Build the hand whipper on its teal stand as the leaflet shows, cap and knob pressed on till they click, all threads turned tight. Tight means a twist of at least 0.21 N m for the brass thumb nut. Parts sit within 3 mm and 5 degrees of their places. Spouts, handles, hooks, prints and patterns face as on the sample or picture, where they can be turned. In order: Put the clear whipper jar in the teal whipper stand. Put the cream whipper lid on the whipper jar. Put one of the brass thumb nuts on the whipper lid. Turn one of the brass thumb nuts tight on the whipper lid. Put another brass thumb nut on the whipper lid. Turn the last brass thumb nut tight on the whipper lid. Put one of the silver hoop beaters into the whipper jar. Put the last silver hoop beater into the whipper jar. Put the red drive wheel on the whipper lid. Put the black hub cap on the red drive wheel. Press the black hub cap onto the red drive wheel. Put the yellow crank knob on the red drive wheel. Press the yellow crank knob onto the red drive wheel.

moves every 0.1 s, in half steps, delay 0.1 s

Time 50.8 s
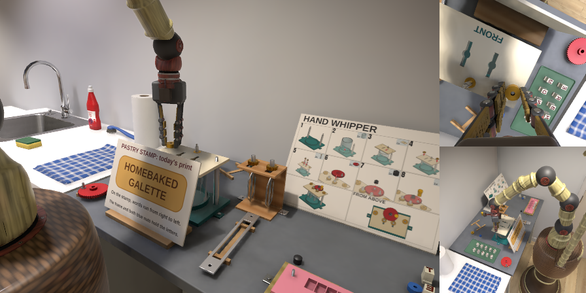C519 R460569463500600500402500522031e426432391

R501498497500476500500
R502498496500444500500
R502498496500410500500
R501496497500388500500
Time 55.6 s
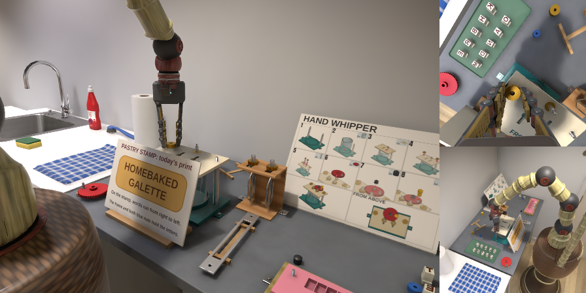C519 R461569463500600500599500486029e426432391

R498496497500630500500
R498496497500630500500
R498496497500630500500
R498496497500628500500
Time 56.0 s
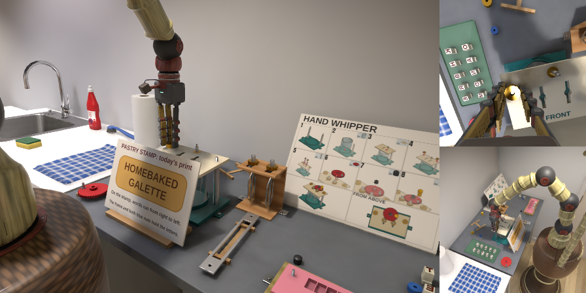C519 R461569463500600500553500415029e426432391

R498496497500628500500
R498496497500630500500
R498496497499630498500
R498496497499630498500
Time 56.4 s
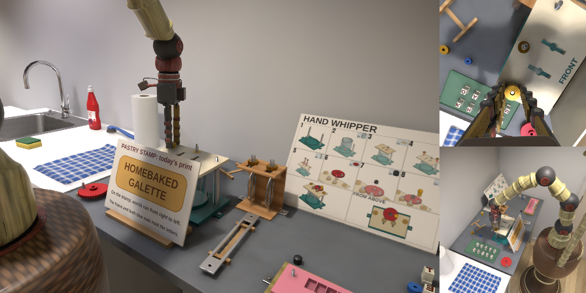C519 R461569463500600500478500402029e426432391

R501496497500628500500
R501496497500630500500
R499496496500630500500
R499496496500624500512
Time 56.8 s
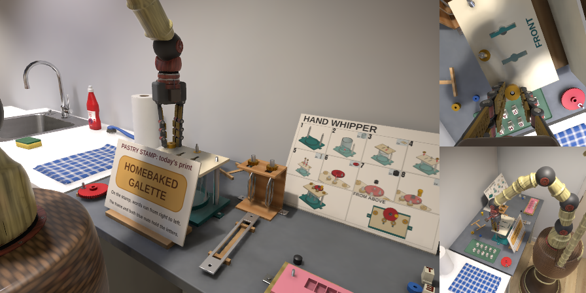C519 R460569463500600500406500466029e426432391

R499496496500604500500
R499496496499580498500
R499496496499546498500
R501496497500514500500
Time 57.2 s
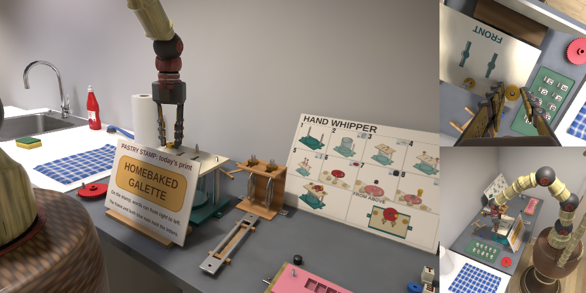C519 R460569463500600500402500520037e426432391

R502496499500478500500
R503498498500448500500
R501498497501418502500
R499496496501396502500
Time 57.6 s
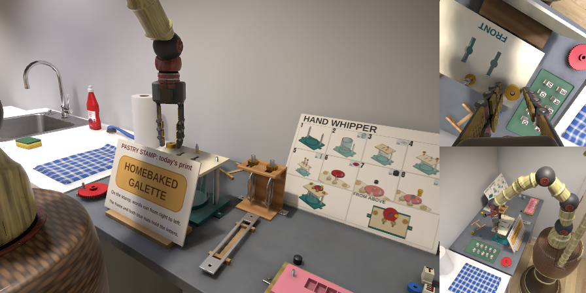C519 R460569463500600500400500492041e426432391

R499496496501384502500
R501496497501380502500
R501498497501380502500
R501496497501380502500
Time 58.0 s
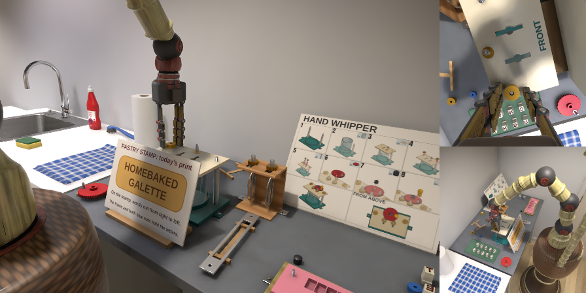C519 R460569463500600500438500422041e426432391

R501496497500380500500
R501496497500384500480
R501496497501402502500
R501498497501426502500
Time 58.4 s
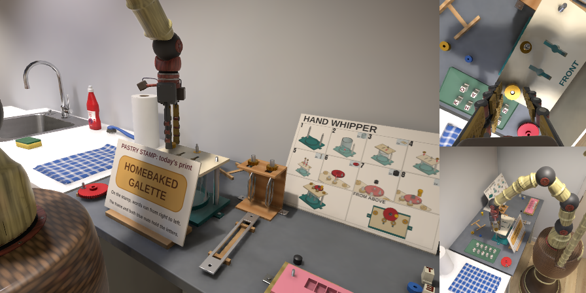C519 R460569463500600500511500401041e426432391

R502498496500458500500
hold
hold
R499496496
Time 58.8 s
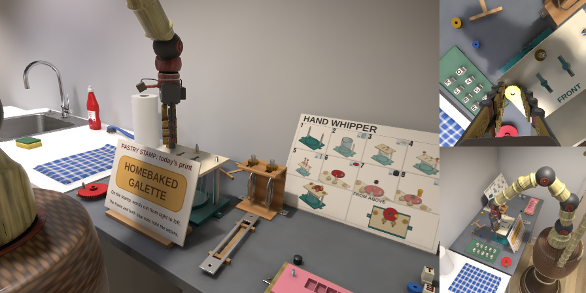C519 R461569463500600500529500404030e426432391

hold
hold
hold
R498496497500522500500
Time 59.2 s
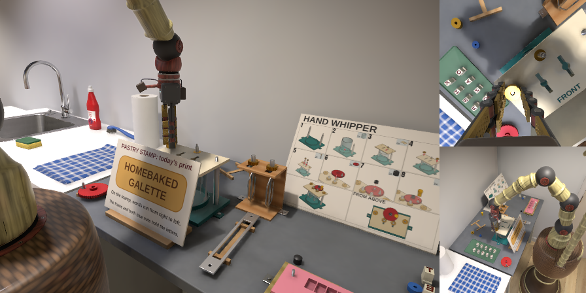C519 R461569463500600500529500404029e426432391

R498496497500546500500
R498496497500578500500
R499496496500600500500
R499496496500612500500
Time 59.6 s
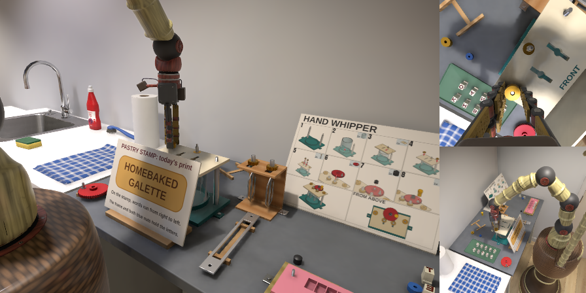C519 R461569463500600500482500402029e426432391

R501496497500616500500
R499496498500616500500
R501496497500614500500
R502496496499594498500
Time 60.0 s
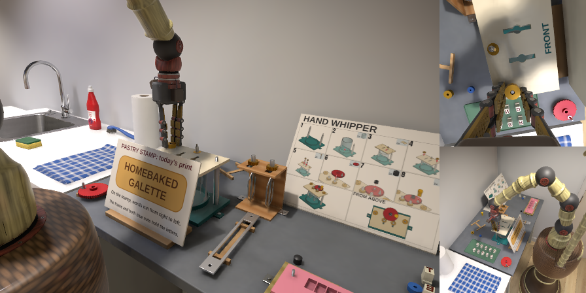C519 R460569464500600500418500442029e426432391

R502496492499570498490
R502496492499542498500
hold
hold
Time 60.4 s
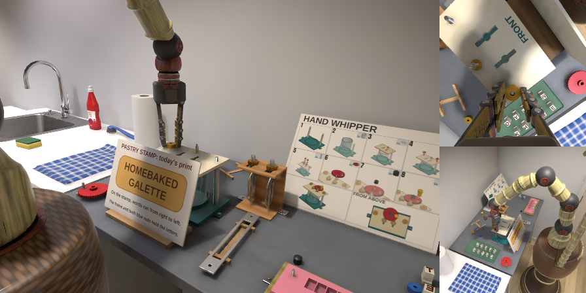C519 R461569463500600500404500472029e426432391

hold
hold
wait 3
R502498499
hold
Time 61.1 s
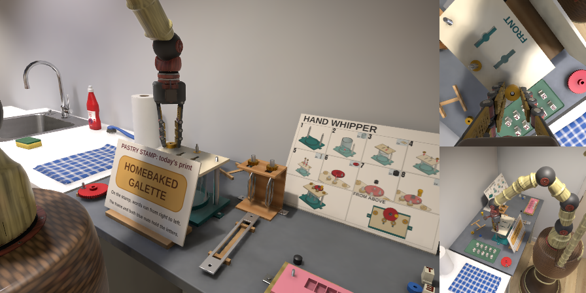C519 R461569463500600500404500472029e426432391

hold
R503498501501500502512
hold
hold
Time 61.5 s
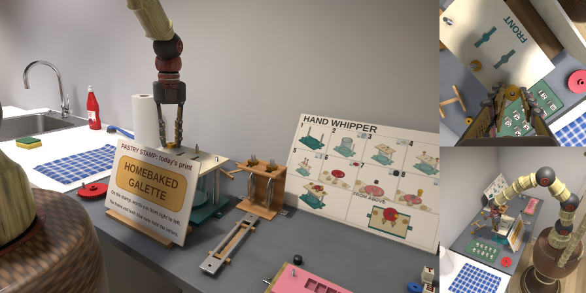C519 R461569463500600500404500472029e426433392

Re502496511
hold
R499498496
hold
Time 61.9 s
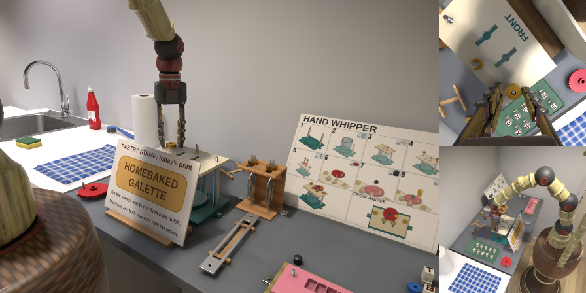C519 R461569464500600500404500472041e427432392

hold
hold
hold
hold
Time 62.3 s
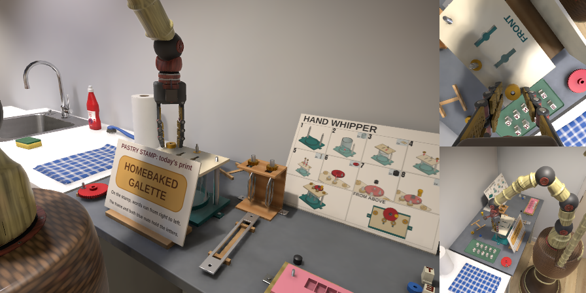C519 R461569463500600500404500472041e426432392

hold
R501484497
R502472499500498500500
R509456513502484499500
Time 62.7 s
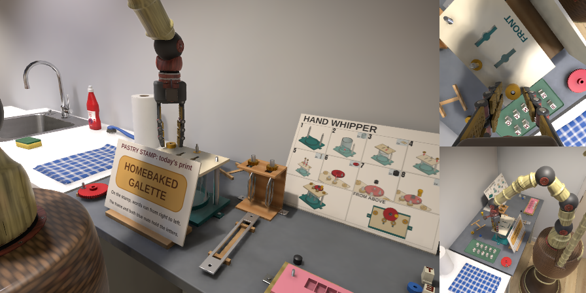C519 R461567464500600500404500472041e426431391

R519452531500466500510
R533466560500438500500
R545494580498414501500
R553524592500398500500
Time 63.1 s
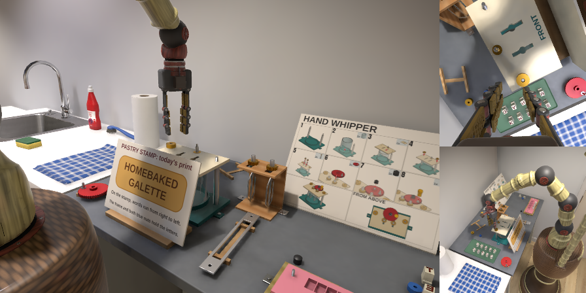C519 R466561474500600500422500437041e429434397

R556542593501394502500
R553554588501392502500
R552560583503392501500
R551566582504392499500
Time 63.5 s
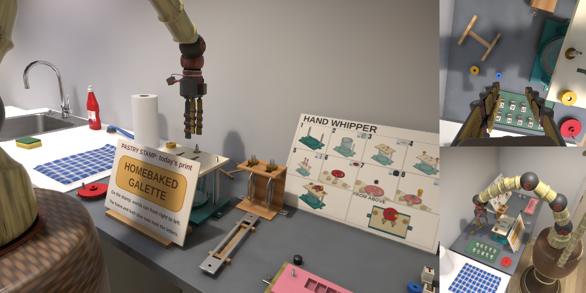C519 R477572493499600499485499401051e438448413

R553570580503392501500
R551572579503394501500
R549572575503400501500
R540566562504416499500
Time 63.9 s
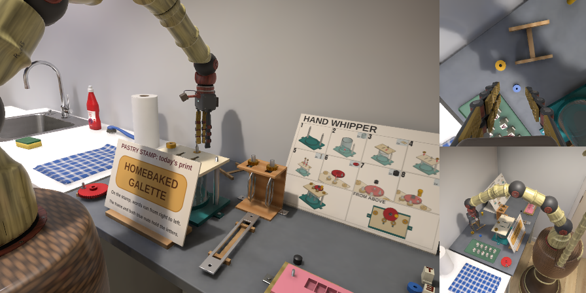C519 R487586510499600499555499416051e446467428

R530558547504436499500
R518540526504462499500
R508528509502480499500
R504510499
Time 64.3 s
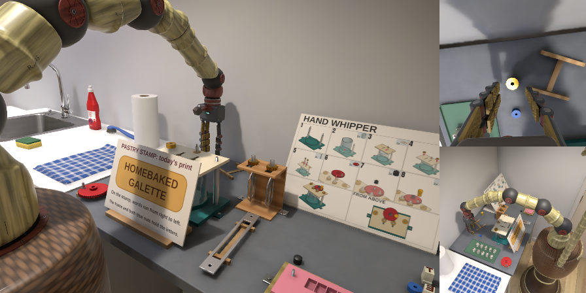C519 R492596518500600499578500438051e449479434

R501502497502498499500
hold
hold
hold
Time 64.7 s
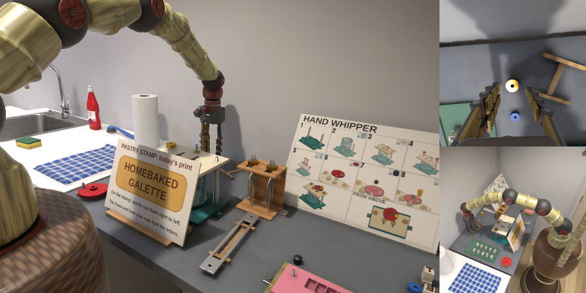C519 R492597518500600500579500439051e449479434

R501500497500510500500
R502506499500522500500
R502520499500528500500
R502530499502526499500
R501532497
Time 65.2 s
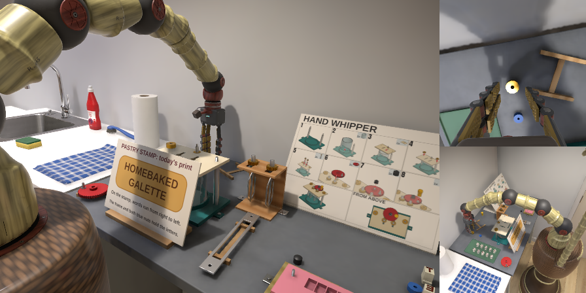C519 R492600518500600499570500428051e450482435

R501526497500506500460
R499520496500500500460
R501512497500500500460
R499504496
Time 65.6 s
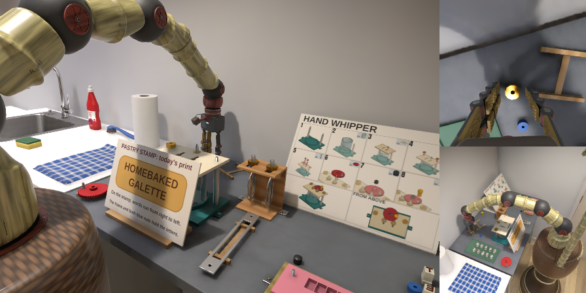C519 R492606518500600500566500425051e450485436

hold
R499496496501500502460
R501496497501500502463
hold
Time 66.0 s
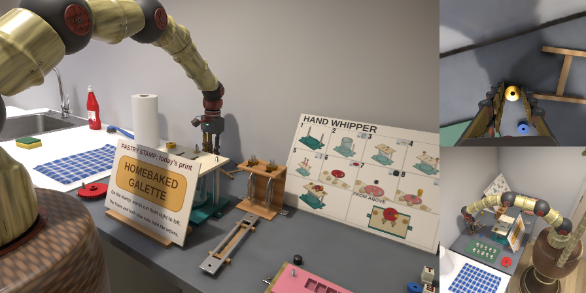C519 R492606518500600500566500425030e450485436

hold
hold
hold
R499484498
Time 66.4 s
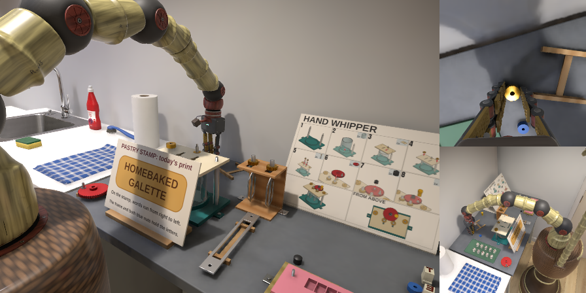C519 R492606518499600500566500425029e451486436

R499470496502498499500
R501448484502486499500
R503432466500468500500
R507418442500440500500
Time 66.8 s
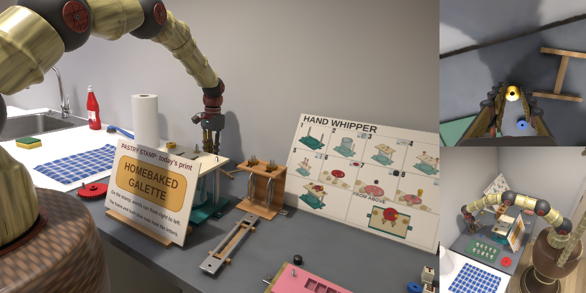C519 R492602517500600500569500427029e450481434

R509414424498418501500
R510416408498402501500
R510422401498396501500
R510430398498392501500
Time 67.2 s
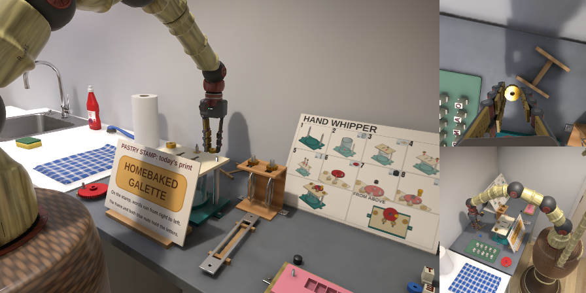C519 R494584501501600501598500479029e448460420

R509438397498392501500
R509442397497392502500
R508444395497392502500
R507444396498390501500
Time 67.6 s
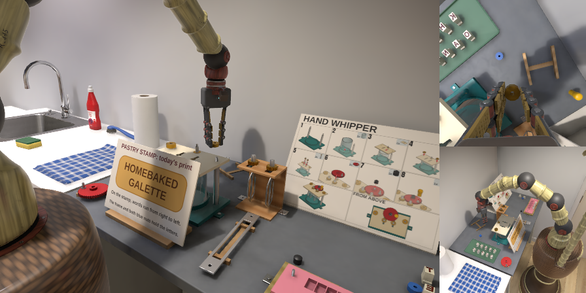C519 R495573481500600501586499551029e445446405

R504448396498390501500
R502452392498392501500
R499456392498392501500
R493464391498392501500
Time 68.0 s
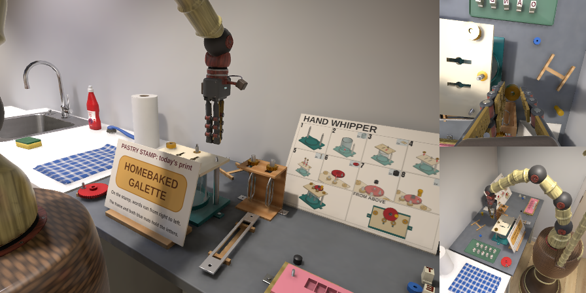C519 R496563461500600501528499596029e441435390

R490472393498396501500
R489486406498410501500
R490496422498428501500
R492510450498452501500
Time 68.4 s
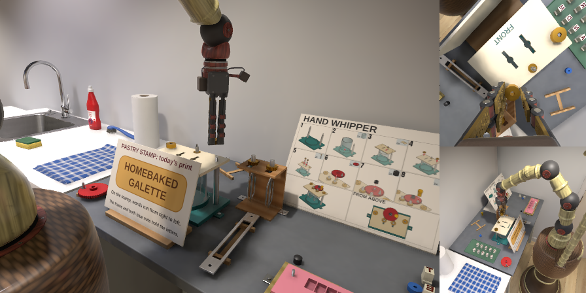C519 R494559443500600501468499595029e436429380

R496514473498474501500
R498510489
R499502496
hold
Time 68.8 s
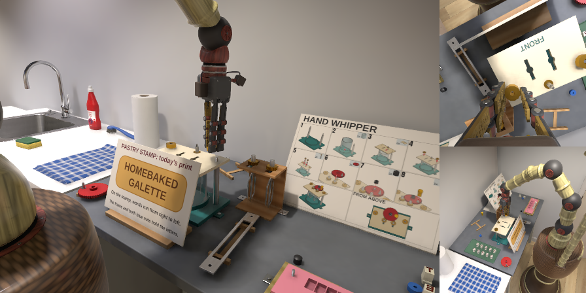C519 R494562436500600500447500585029e436429377

hold
hold
hold
R499498498500498500500
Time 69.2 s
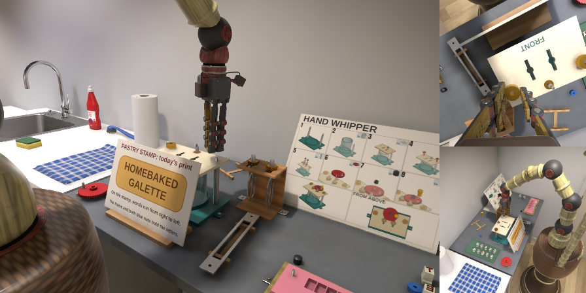C519 R493562436500600500447500585029e436429377

hold
hold
hold
R506498501503500498500
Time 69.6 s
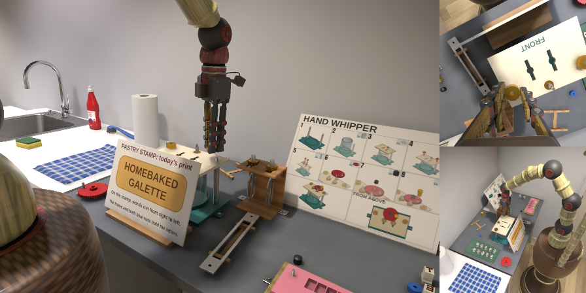C519 R493562436500600500447500584029e436429377

R515502504
R516508506503500498500
R513512505503502498500
R507512503
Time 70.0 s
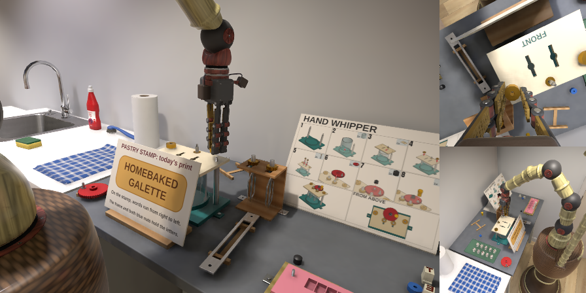C519 R496564437501600502447499585029e437430378

R502510499502500499500
R498512497
R498512497
R499512498
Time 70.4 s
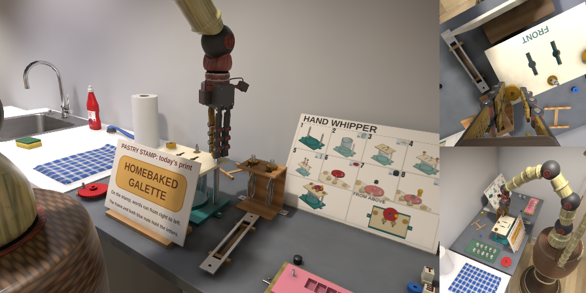C519 R497567438502600503447499585029e438431379

R499510498
hold
hold
R499498498500524500500
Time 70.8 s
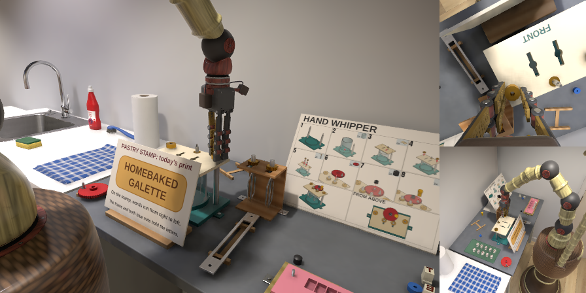C519 R497568438501600502447499585029e439431380

R499500498500552500500
R499500498500584500500
R499500498500606500500
R499500498500618500500
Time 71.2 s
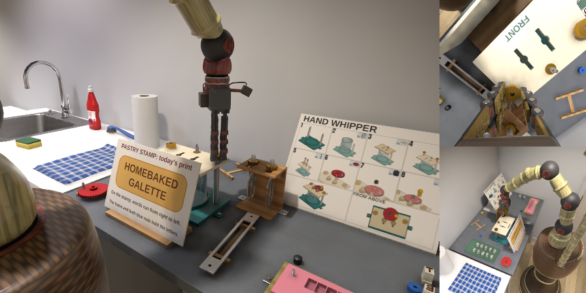C519 R497568438502600502495498600029e439432380

R499498498499620498500
R499498498499620498500
R499498498500620500500
R501498497500620500500
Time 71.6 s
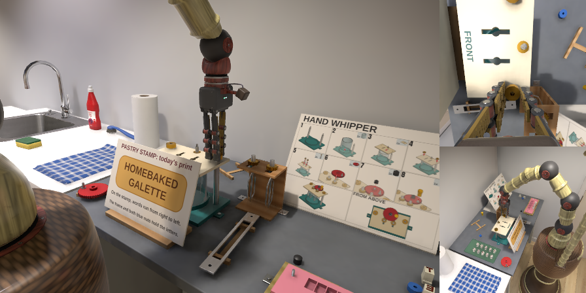C519 R497568438503600500563498578029e439432381

R499498496500620500500
R499498496500620500500
R499498496500620500500
R498498497499620498500
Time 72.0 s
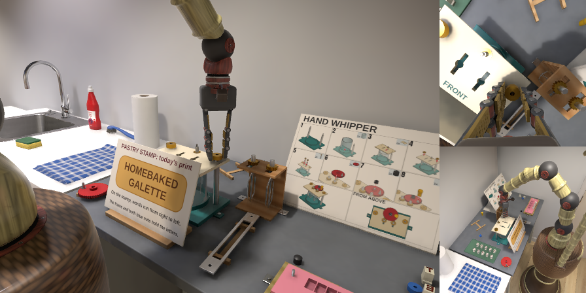C519 R497568438501600498600499496029e440432382

R498498497499620498500
R498500497499618498500
R498500497499618498500
R498500497499620498500
